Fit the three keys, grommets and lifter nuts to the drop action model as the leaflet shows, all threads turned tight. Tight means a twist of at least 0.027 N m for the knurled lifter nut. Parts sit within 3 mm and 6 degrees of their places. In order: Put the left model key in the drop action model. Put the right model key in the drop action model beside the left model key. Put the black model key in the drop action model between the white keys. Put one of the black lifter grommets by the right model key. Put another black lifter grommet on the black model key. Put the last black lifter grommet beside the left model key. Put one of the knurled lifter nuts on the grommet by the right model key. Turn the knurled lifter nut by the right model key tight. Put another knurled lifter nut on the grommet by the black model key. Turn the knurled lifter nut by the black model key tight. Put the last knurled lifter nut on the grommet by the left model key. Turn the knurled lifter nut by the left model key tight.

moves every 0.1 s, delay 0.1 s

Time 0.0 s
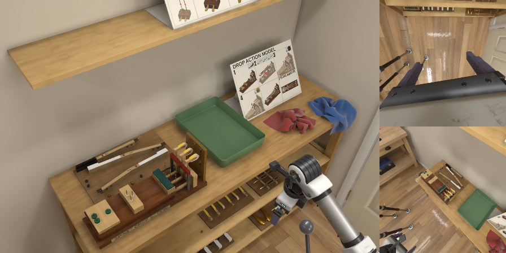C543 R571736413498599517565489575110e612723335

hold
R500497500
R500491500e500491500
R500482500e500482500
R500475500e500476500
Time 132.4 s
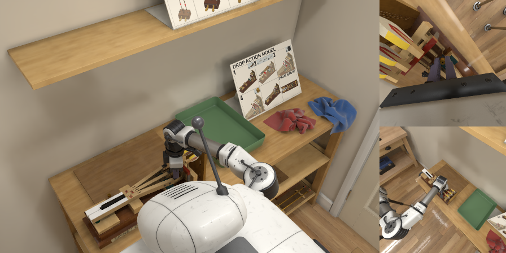C543 R485773477500600501503501400013e549704413

R501501499500517500500
R501500499500509500500
hold
hold
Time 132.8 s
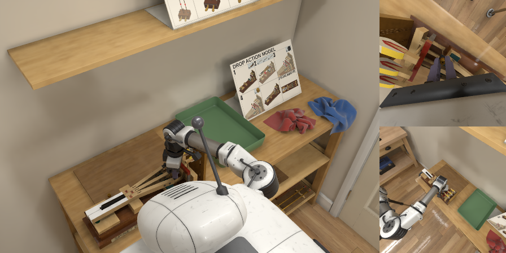C543 R485773477500600501483501401013e548702412

R500500499499500500514
R500500499499500500509
hold
hold
hold
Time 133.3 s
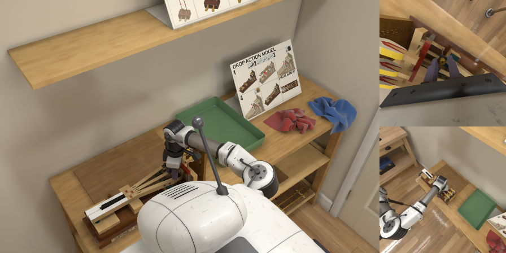C543 R485773477500600500483500402027e548702413

hold
hold
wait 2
R500492500
R500483500
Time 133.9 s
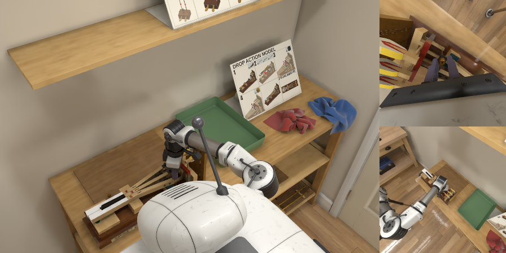C543 R485773477500600500483500401022e548702413

R499478500500499500500e499495498
R497479500500497499500e499503502
R491484501500494499500e497510508
R484488502499489499500e492508512
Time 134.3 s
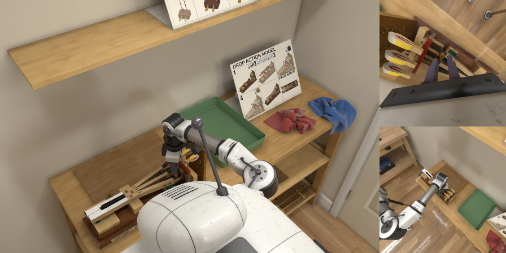C543 R484764477500600500486500401022e548700412

R478491502499485499500
R474492502500482498500
R473494502501481498500
R472495503500480499500
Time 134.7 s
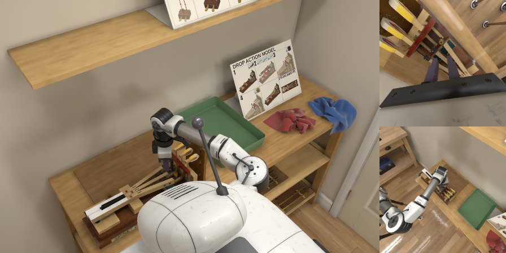C543 R475760478502600500508500400022e543702417

R472497503500480499500
R471499504500480499500
R471501504501480499500
R471503505501480499500
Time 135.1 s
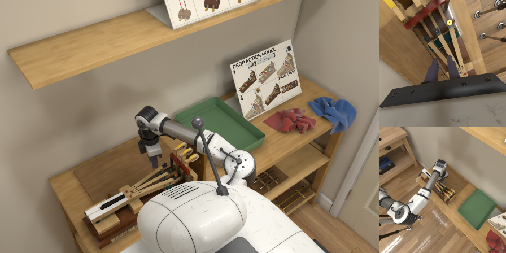C543 R463759479504600501536499407022e535702424

R471505504501480499500
R470507504500480500500
R471508504500480500500
R472510503500480500500
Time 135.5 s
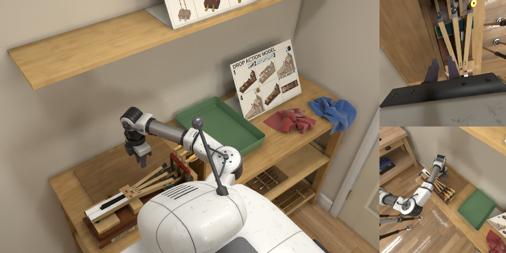C543 R451762481504600502561499421022e526704430

R472512502500481501500
R472514501500481501500
R474516500500480501500
R475517499500480500500
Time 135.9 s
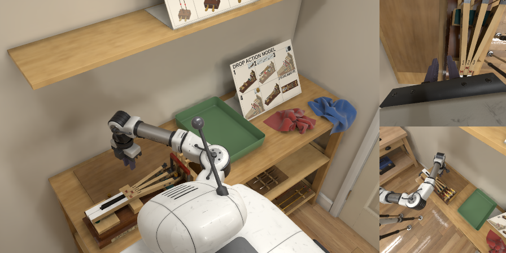C543 R440767482503600504581500441022e518708435

R475518497499480501500
R476518496499480501500
R478519495499480501500
R478520493499480501500
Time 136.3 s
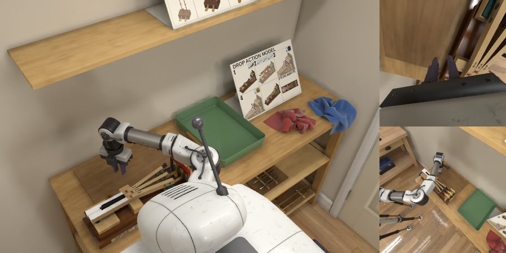C543 R429774481502600503594500467022e511714438

R479520491499480501500
R481520490498481500500
R483520490498482500500
R485520491499484500500
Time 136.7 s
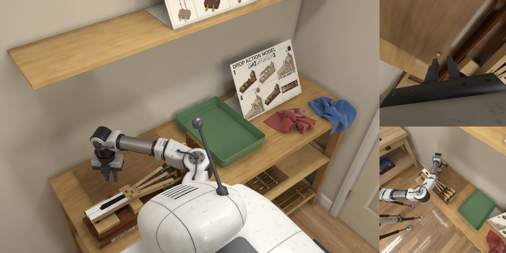C543 R421782477501600501600499494022e505719441

R488518494499488501500
R492516496499492501500
R497517498
R499516499
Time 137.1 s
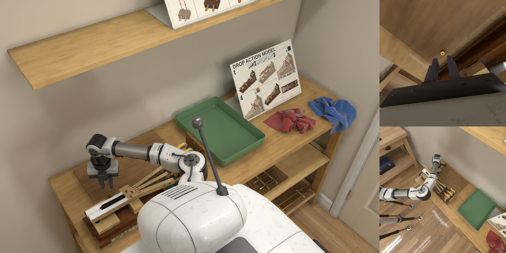C543 R417790475500600500600500510022e501724442

R500510500
hold
R500500500
hold
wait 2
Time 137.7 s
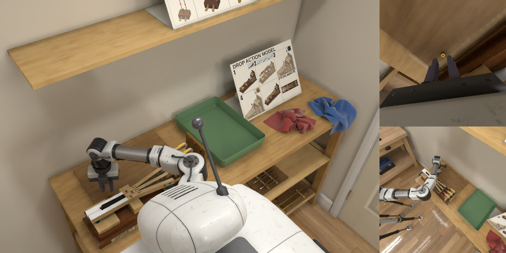C543 R417794475500600500600500510022e501726442

hold
R501506499500500500504e499507501
R501513499
R500519499
R500520499
R500518499
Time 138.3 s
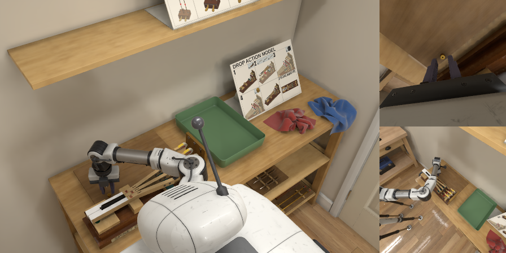C543 R417798475500600500600500510026e501729442

R500513500
R500507500
hold
hold
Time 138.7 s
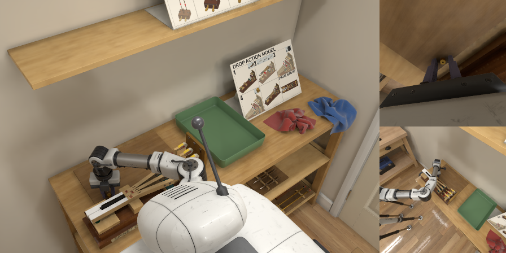C543 R417804475500600500600500510026e501732443

hold
hold
R500500500500500500481
hold
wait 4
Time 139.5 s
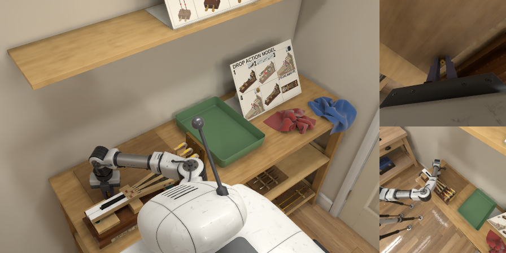C543 R417804475500600500600500510013e501732443

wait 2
R500492500
R501483500
R501475501500499500500
R502471503500497500500
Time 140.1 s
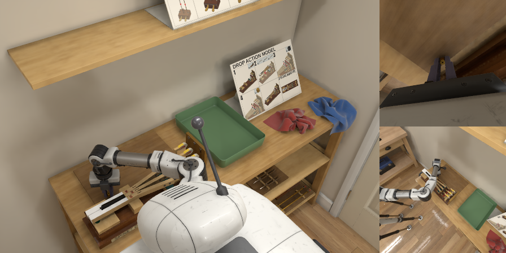C543 R417801474500600500600500510013e501730442

R506470507499491500500
R510471512499486500500
R513471515500483500500
R514471516500482500500
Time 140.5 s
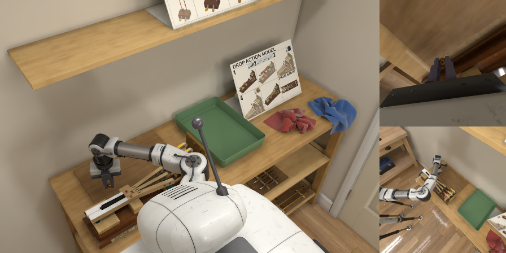C543 R419789477500600499598500521013e503724442

R515472516500481500500
R516474515500480500500
R518477513500480500500
R521479511500480500500
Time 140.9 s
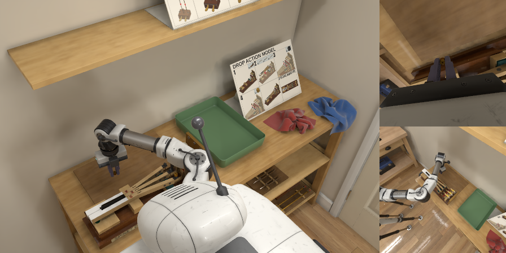C543 R425777483500600499588500547013e506719441

R522483509500480500500
R524485507500480500500
R526487505500481500500
R528489504500481501500
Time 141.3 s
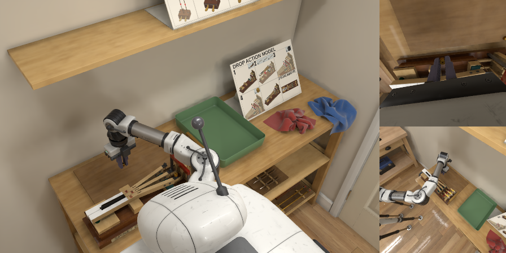C543 R433770487500600499574500567013e511717439

R530491502500480500500
R530492501500480500500
R531493500500480500500
R532495499500481500500
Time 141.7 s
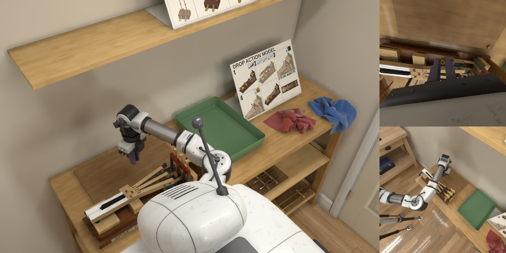C543 R447765488500600500549500587013e520715436

R533495498500481500500
R533495497499480500500
R533496497499480500500
R533496497499480500500
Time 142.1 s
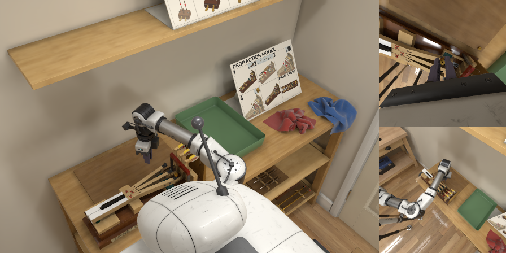C543 R460763487500600500523500597013e531716431

R533496497500481500500
R531497496500482500500
R526500496500485500500
R520503497500488500500
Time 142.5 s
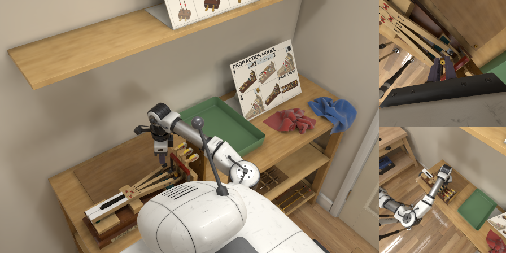C543 R474762486500600500495500600013e540716425

R513509499500493499500e509510495
R506514500500497499500e504511499
R501517500
R500517499500499500500
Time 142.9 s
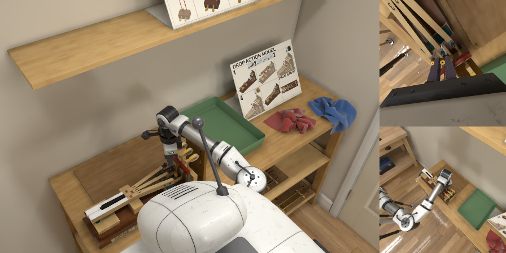C543 R480765485500600500484500599013e544720422

R500511499
hold
hold
hold
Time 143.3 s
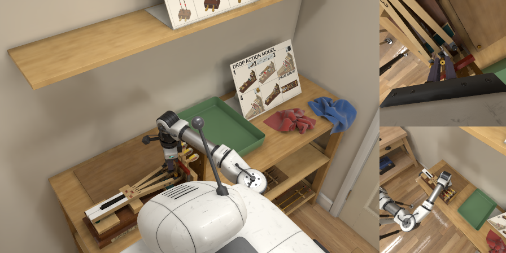C543 R480770485500600500483500598013e545722422

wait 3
R500501500
R501504500
R501506500
R500506500
R500505500
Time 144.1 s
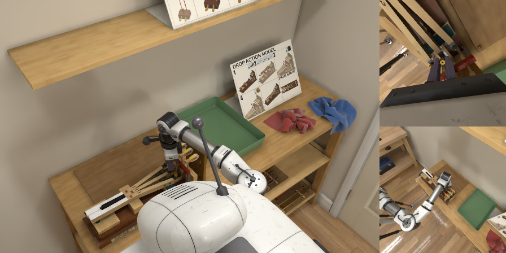C543 R480771485500600500483500598013e545722422

R500505500
R500504500
R500500500
hold
hold
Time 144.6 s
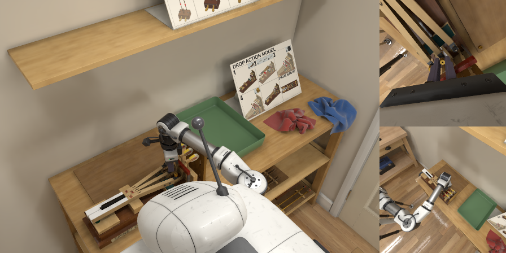C543 R480772485500600500483500599012e545723422

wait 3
R500500499500510500500
R500500499500523500500
R500500499500539500500
R500500499500549500500
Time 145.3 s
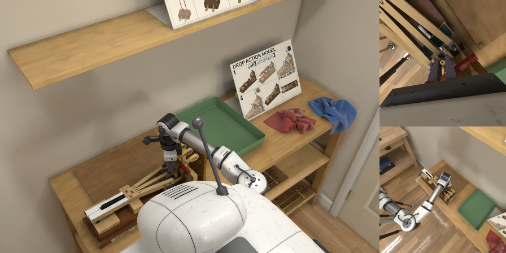C543 R480772485500600500498500600012e545723422

R500500499500555500500
R500500499500556500500
R500500499500556500500
R500500499500556500500
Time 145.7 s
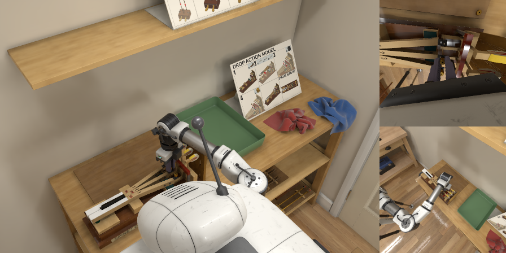C543 R480772485500600500566500575012e545720422

R500500499500556499500
R500500499500556499500
R500500499500556500500
R500500499500556500500e499496500
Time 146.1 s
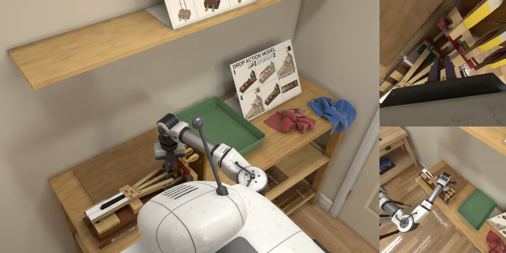C543 R480772484500600500600500505012e545717421

R500500500500555499500
R500500500499555499500
R500500500500556500500
R500500500500556500500
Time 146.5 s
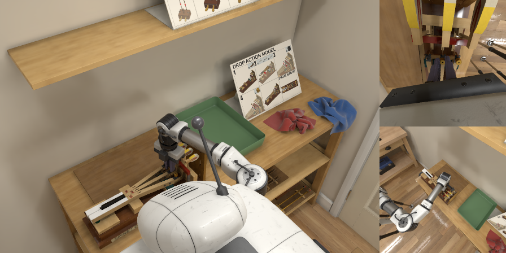C543 R480772485500600500574500433012e544715421

R500501500500556500500
R500501500499556499500
R500501500499556499500
R501501499500552500500
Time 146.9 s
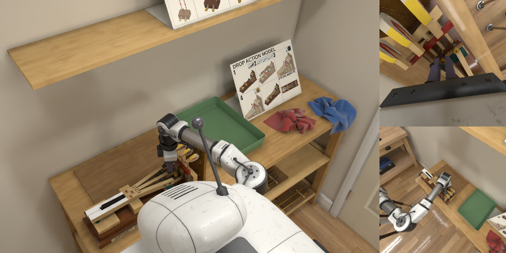C543 R479772485500600500503500400012e544710420

R501501499500534500500
hold
hold
hold
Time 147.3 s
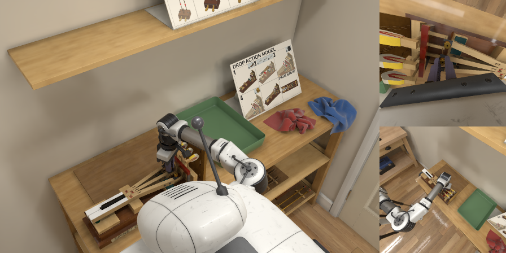C543 R479772485500600501455500411012e543707420

R500500500500500500500
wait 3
R500500499500499500514
R501501499499497500506
R501501499499493500500
R501501499500487499500
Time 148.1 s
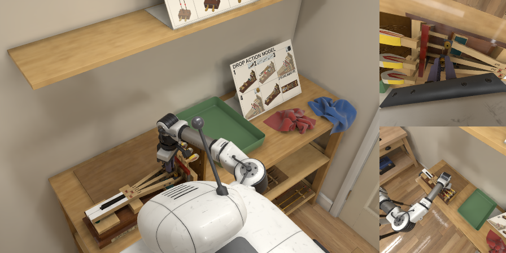C543 R480772485500600500457500410016e543707420

R500500500500471500500
R499499500500454500500
R500500500500445500500
R500500500500444500500
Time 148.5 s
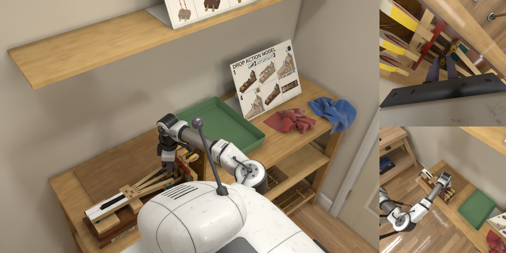C543 R480773485500600500493500400018e543709420

R500500500500444500500
R500500500500444500500
R500500500500444500500e502513502
R500500500500444500500
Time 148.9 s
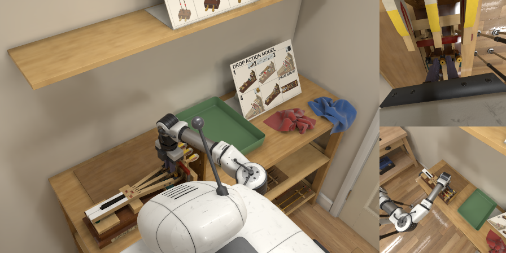C543 R480772485500600500574500433018e544713421

R500500500500444501500
R500500500500444500500
R500500500500444500500
R500500500500444500500
